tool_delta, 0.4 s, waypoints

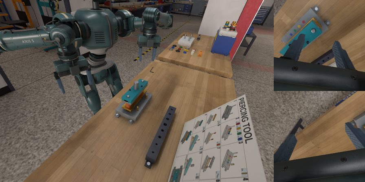R -239 346 470, 1 100 1, 78 -1 62, 104. L 72 294 683, 0 100 -1, 99 0 14, 60. Base. Camera 549, 4 61 79, 100 -6 0

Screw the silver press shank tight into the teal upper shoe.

R500500500 L517512500500501500500
